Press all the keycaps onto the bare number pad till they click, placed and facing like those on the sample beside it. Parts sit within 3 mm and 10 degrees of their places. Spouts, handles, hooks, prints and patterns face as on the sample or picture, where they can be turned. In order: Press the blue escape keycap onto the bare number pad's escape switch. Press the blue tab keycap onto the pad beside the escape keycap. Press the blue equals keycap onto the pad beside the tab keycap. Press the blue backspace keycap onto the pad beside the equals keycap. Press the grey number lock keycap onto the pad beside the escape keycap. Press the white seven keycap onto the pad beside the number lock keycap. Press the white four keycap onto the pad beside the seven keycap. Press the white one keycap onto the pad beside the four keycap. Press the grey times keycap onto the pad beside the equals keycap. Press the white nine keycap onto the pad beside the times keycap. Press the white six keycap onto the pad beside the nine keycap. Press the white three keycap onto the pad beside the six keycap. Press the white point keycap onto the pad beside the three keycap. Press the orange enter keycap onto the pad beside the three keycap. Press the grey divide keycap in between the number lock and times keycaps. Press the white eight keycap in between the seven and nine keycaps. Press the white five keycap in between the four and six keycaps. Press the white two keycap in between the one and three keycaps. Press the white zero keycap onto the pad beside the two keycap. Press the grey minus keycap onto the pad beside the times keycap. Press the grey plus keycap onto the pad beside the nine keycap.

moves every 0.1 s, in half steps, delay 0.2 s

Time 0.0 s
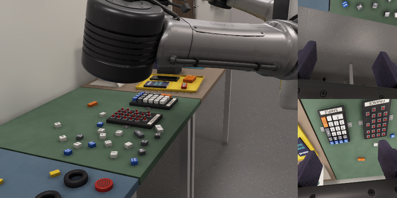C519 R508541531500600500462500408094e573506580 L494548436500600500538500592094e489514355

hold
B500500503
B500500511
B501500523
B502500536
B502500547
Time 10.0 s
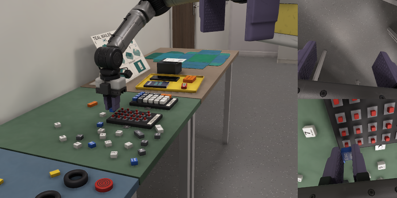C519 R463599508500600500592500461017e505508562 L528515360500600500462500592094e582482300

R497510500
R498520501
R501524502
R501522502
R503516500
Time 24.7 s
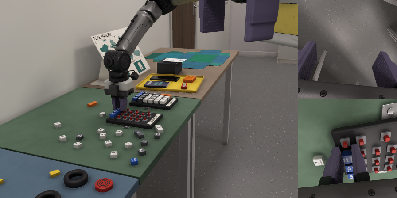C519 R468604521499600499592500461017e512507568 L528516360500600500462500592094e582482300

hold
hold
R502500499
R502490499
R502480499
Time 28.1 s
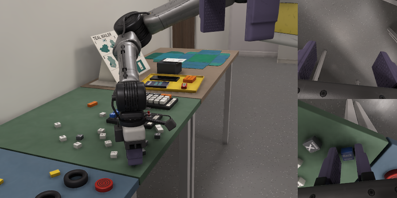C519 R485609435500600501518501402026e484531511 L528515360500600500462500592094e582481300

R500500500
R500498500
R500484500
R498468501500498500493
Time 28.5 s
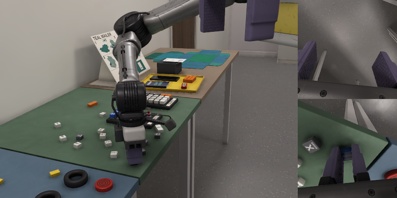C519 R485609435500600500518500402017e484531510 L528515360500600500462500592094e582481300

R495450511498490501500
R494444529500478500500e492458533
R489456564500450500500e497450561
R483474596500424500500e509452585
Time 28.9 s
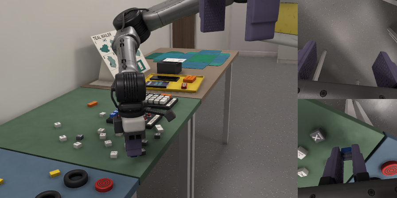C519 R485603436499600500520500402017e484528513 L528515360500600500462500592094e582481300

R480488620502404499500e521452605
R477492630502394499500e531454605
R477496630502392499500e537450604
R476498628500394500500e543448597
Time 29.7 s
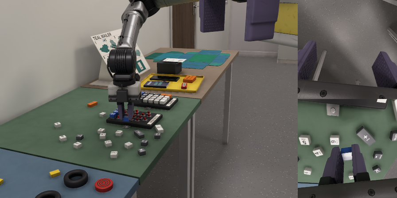C519 R477596483500600499600500497017e494508549 L528516360500600500462500592094e582481300

R480508616502402499500
R480508616502404499500
R479508611500406500500
R484506590501424502500
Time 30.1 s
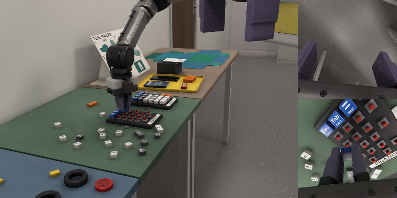C519 R473597508501600500578500562017e506504563 L528515360500600500462500592094e582481300

R491504563501448502500
R495502531500472500500
R497502510500488500500
hold
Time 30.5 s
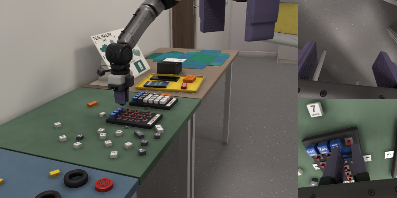C519 R470598525500600500541500591017e515503571 L528515360500600500462500592094e582481300

hold
R500510500
R500522500
R500526500
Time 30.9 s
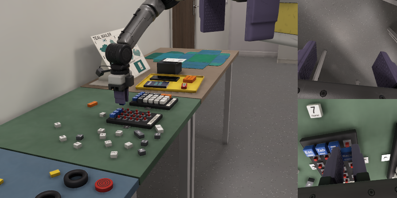C519 R470599525500600500539500592017e515503571 L528515360500600500462500592094e582481300

R502522499
R502514499
R506510498
hold
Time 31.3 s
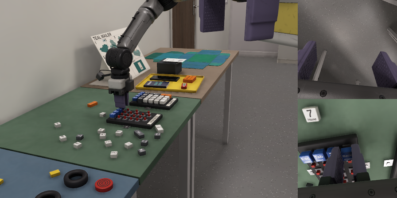C519 R470603525500600500539500592017e514504570 L528515360500600500462500592094e582481300

hold
R503504498499500498510
R502502499499500498509
R500502500
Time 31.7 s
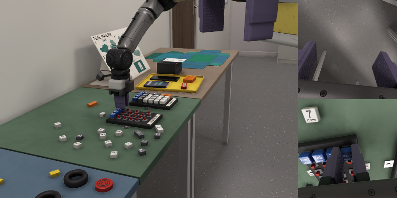C519 R470603525499600500539500592017e514504570 L528515360500600500462500592094e582481300

R500500500
R499494496
R498490494
R499490498
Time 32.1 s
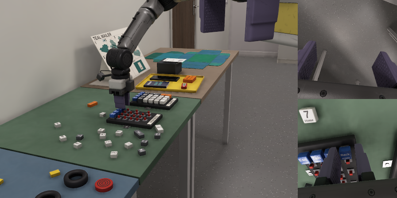C519 R470603526500600500539500592026e514504570 L528516360500600500462500592094e582481300

hold
hold
R499500498500500500481
hold
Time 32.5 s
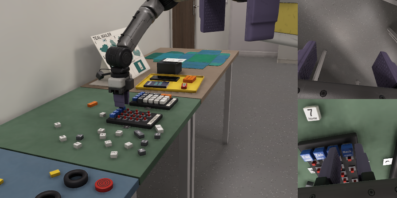C519 R470602525500600500539500592026e514504570 L528515360500600500462500592094e582481300

hold
hold
hold
hold
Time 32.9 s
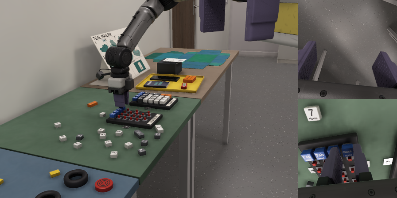C519 R469602525500600500539500592017e514504570 L528515360500600500462500592094e582481300

R500502500
R503508500
R503516500
R506524498
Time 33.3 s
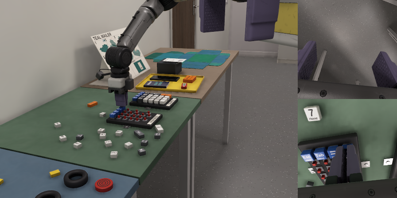C519 R469602525500600500539501592005e514504570 L528515360500600500462500592094e582481300

R508530497
R510530497
R510532497
hold
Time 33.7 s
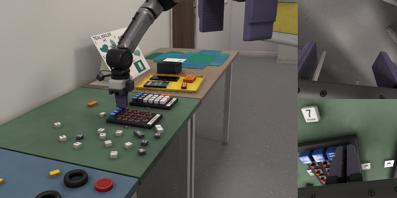C519 R470603525499600499539501592005e513504570 L527516361500600500462500592094e582481300

hold
R504514499
R500496500502500499522
R500486497
R505480489500498500500
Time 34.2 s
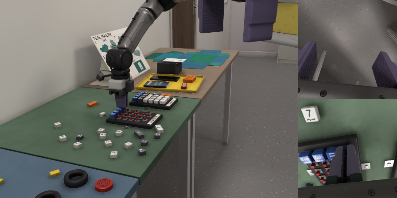C519 R470603525500600500539500592005e514504570 L528516360500600500462500592094e582482300

R519476472500496500500
R536478447500492500500
R552482421500490500500
R563488406500488500500
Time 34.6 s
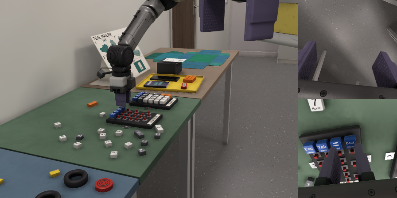C519 R472599521500600500537500593027e514504571 L528515360500600500462500592094e582481300

R567494398500486500500
R568500399499486498500e451512456
R567504398499488498500
R565508399500488500500
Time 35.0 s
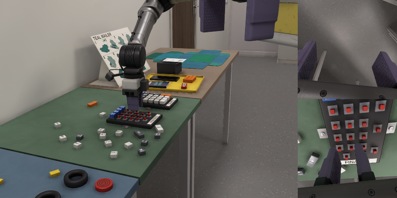C519 R485597502500600500529500596027e510505567 L528515360500600500462500592094e582481300

R565516402500488500500
R560520412499488498500
R547524435499490498500
R528530457
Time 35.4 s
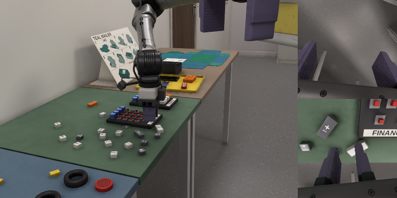C519 R497599483500600501521500598027e498511553 L528515360500600500462500592094e582481300

R513532481
R504528495
R501518502
hold
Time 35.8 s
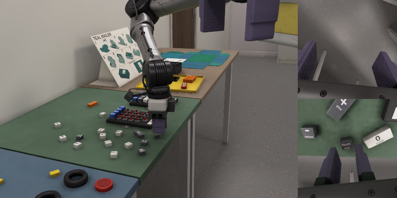C519 R504604473500600500517500599027e492518543 L528515360500600500462500592094e582481300

hold
hold
R496508501
R496514501500498500485
R497512500
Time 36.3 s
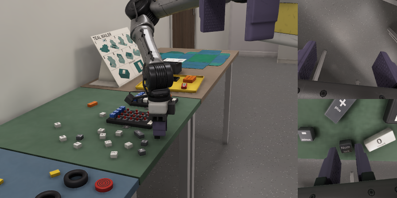C519 R504607473500600500517500599027e492519543 L528515360500600500462500592094e582481300

R500504500
hold
hold
hold
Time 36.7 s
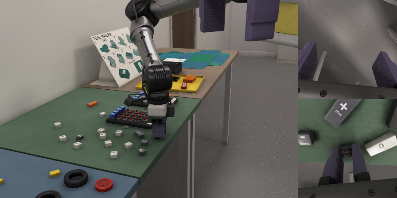C519 R503609473500600500516500599018e492520542 L528515360500600500462500592094e582481300

R500498500498500501493
R500484500
R498466501
R490446507500502500500
R480440520502504499500e508456529
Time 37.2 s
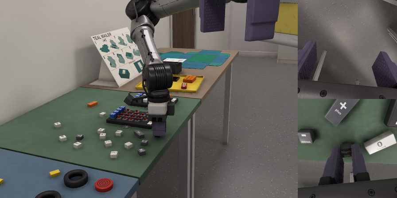C519 R503608473500600499516501599017e493519543 L528515360500600500462500592094e582481300

R454454543502510499500
R431476565500514500500
R412494583500518500500
R403502592501520502500
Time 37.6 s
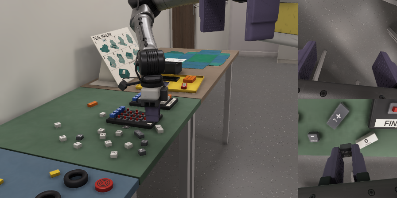C519 R497596479500600500521500598017e495511549 L528515360500600500462500592094e582481300

R402508593501520502500
R410512584500518500500
R432512563500512500500
R458508540501508502500
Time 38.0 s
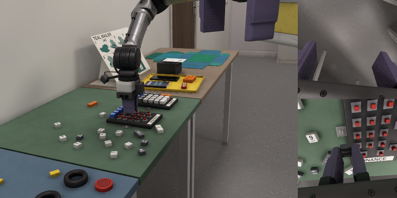C519 R477597498500600500534500594017e503506561 L528515360500600500462500592094e582481300

R480504517
hold
R500500500500500500500
hold
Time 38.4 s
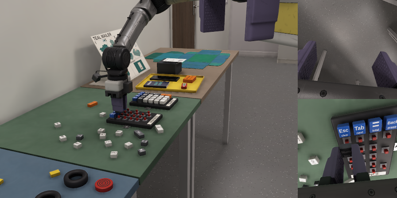C519 R470598506500600500539500592017e506506563 L528515360500600500462500592094e582481300

R500502500
R502512499
R502522499e490504490
R502524499e490504490
R500520500e490502490
